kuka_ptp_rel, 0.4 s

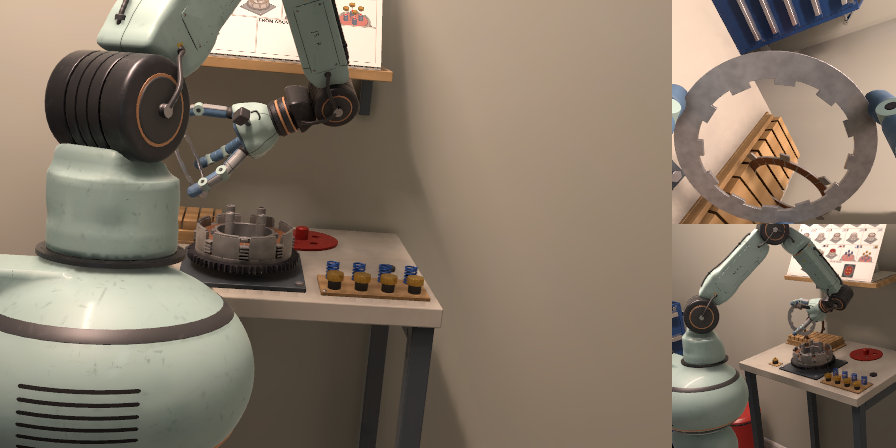R joints 34 38 104 54 84 -101, 430 -57 173, 9 89 -46, 80 21 56, 132, tips 0 -79 148, 59 34 151, -65 36 149. Torso joints 311. Base. Camera -1035 -135 431, 97 -11 -24, -9 -99 9

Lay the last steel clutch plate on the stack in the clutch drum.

PTP_REL {A1 -1.25, A2 -11.45, A3 4.59, A4 -14.69, A5 -13.56, A6 3.46}
GRIP(116.8)
